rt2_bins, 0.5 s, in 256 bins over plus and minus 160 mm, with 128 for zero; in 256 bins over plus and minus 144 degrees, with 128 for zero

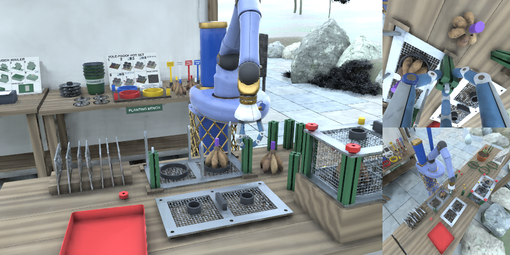R 498 -102 127, 0 0 -100, 100 0 0, 26, tips 0 -18 145, 20 11 146, -20 11 145. Base. Camera 1544 -587 584, -91 24 -33, 27 96 -3

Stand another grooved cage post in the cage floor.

0 128 128 124 128 128 128 198 128 117 132 148 135 137 109 135 137 128 128 128
